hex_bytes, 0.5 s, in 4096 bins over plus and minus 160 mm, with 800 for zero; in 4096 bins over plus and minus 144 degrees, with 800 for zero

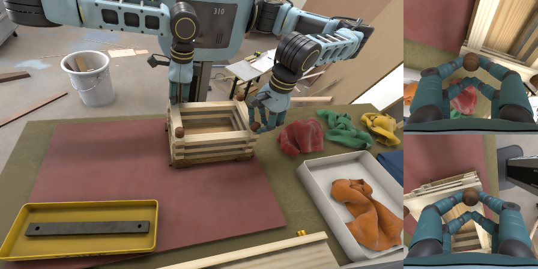R -23 392 478, -1 100 0, 4 0 100, 18, tips 18 -18 131, 19 17 131, -19 7 127, -19 -5 127. L 227 393 395, 0 100 -1, -48 1 88, 19, tips 19 18 130, 19 -17 131, -19 -5 127, -19 6 127. Base. Camera 551, 9 76 65, 99 -12 0

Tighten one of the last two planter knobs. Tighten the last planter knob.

8737328097FC7FEB3DF828008008008008008008008008008008008008707378037FF801B3AF6D800800800800800800800800800800800800800800800
